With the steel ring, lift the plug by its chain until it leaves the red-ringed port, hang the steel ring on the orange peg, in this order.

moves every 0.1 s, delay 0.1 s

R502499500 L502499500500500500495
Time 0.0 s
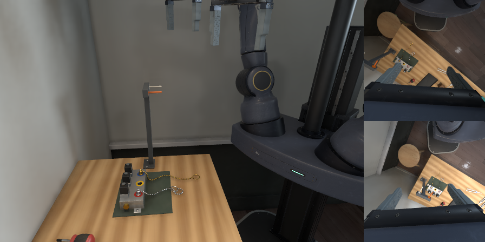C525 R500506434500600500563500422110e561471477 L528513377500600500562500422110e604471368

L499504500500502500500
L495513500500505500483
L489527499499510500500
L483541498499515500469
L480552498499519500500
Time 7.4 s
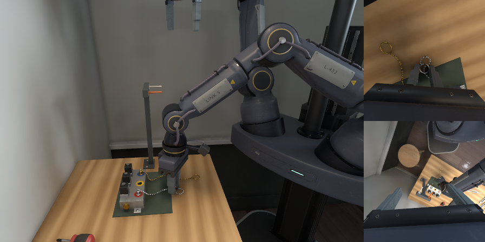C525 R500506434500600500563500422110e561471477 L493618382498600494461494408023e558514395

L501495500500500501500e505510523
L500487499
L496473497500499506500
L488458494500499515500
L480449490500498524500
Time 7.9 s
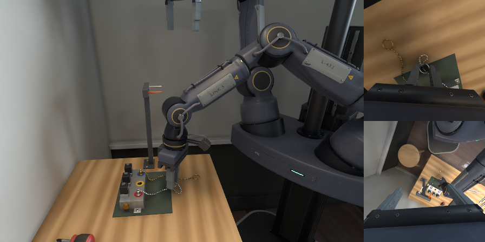C525 R500506434500600500563500422110e561471477 L491610381491599494462491408023e561515404

L472448486500498531500e525462496
L465448482501498535500e522465488
L461448480501498538500e517466471
L465450481501498536500e512467451
L472450483501498533500
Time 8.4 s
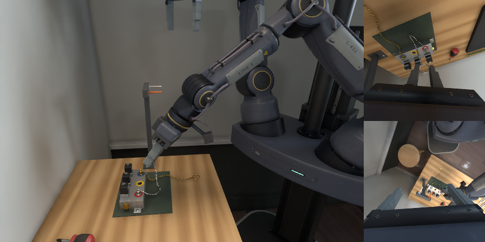C525 R500506434500600500563500422110e561471477 L475584373438578493476472407023e572496398

L479450487501498529500e509478421
L487449492501499526500e511486430
L494451498501500521500e513491451
L498457500501501514500e514491475
L500464500501501507500e514490494
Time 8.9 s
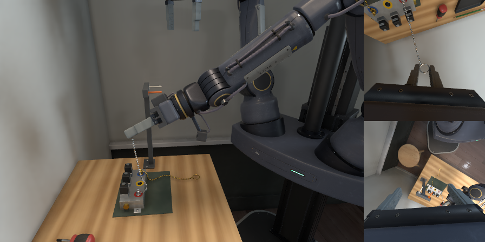C525 R500506434500600500563500422110e561471477 L466559369410544492492466406023e579485366

L501469500e514489507
L502469501e515489514
L506471504e516489517
L511474508e517489518
L516485513e516490517
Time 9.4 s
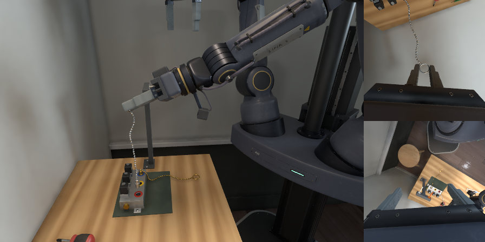C525 R500506434500600500563500422110e561471477 L468544370409541493492466406023e587479369

L520491517e517491516
L524497521e517492516
L526501525e517493516
L527504531e516494520
L528506537e516496524
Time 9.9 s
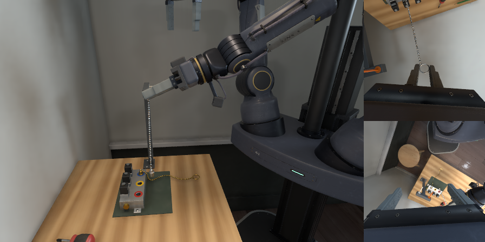C525 R500506434500600500563500422110e561471477 L478541380409541493493466406023e596475377

L526508540e514498527
L522508539e511500527
L517508535e508502525
L513507530e506503522
L509508527e502505520
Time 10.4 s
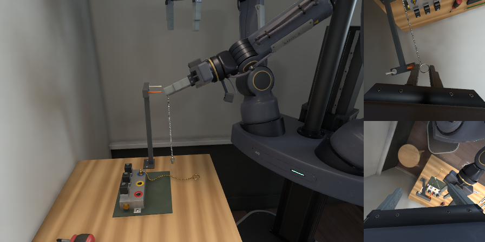C525 R500506434500600500563500422110e561471477 L488546400409541492493466406023e602474390

L505507525e499505519
L502505519e498505515
L501503512e498504509
L501502505e499503504
L501500502e499501502
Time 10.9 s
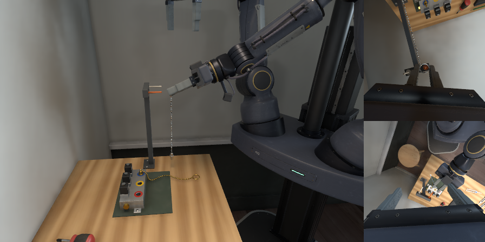C525 R500506434500600500563500422110e561471477 L490549410409541492493466406023e602476399

hold
hold
L499499500
L495498499
L491498499
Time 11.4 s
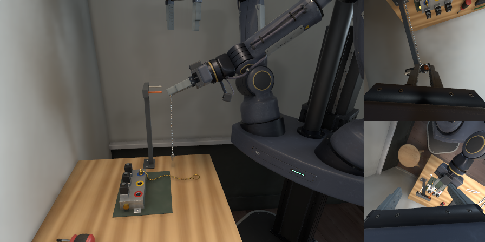C525 R500506434500600500563500422110e561471477 L489549410409541493492466406023e602476399

L490498499
L489498498
L489499498
L489499498
L489500499
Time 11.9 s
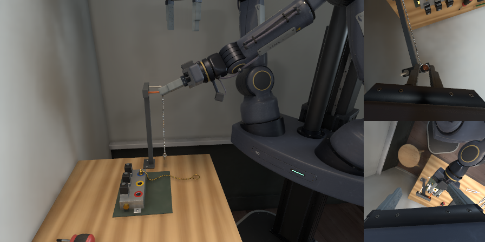C525 R500506434500600500563500422110e561471477 L483549409409541493492466406023e598478400

L490501499
L491502499
L495502500
L498502500
hold
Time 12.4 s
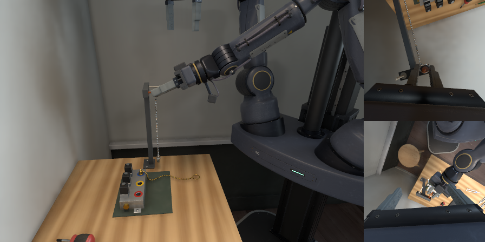C525 R500506434500600500563500422110e561471477 L478550409409541493492466406023e594480401

hold
hold
L501499499500500500521
hold
hold
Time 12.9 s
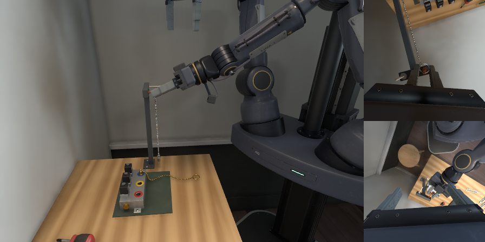C525 R500506434500600500563500422110e561471477 L477550409409541493492466406023e594481401

L502499500
hold
hold
L503499500
L508498500
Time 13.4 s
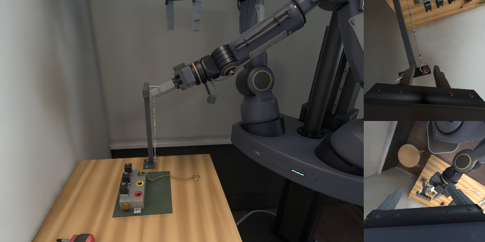C525 R500506434500600500563500422110e561471477 L478550409409541492493466406044e594481401

L516495501
L527492502
L535490502
L540489502
L537490501
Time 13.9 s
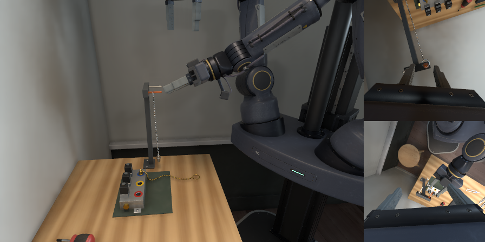C525 R500506434500600500563500422110e561471477 L489547410409541493492466406044e602476400

L528492501
L517496501
L508498500
hold
hold
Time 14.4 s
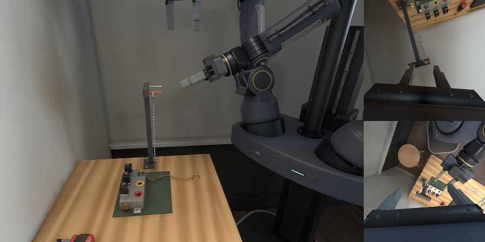C525 R500506434500600500563500422110e561471477 L499544411409541493492466406044e612472397

hold
hold
hold
hold
hold
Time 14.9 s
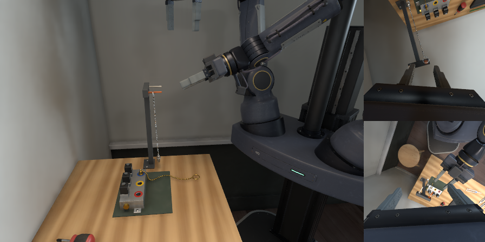C525 R500506434500600500563500422110e561471477 L499544411409541492492466406044e612472397

hold
hold
hold
hold
hold
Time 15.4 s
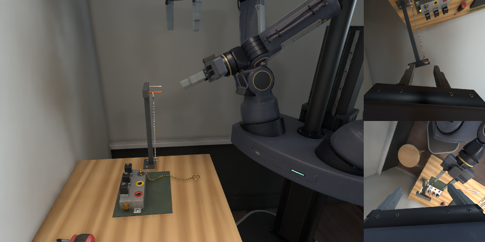C525 R500506434500600500563500422110e561471477 L499544411409541492492466406044e612472397

hold
hold
hold
hold
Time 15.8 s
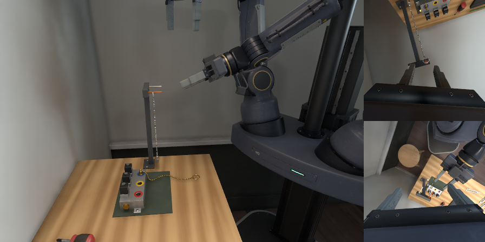C525 R500506434500600500563500422110e561471477 L499544411409541492492466406044e612472397

hold
hold
hold
hold
hold
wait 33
done
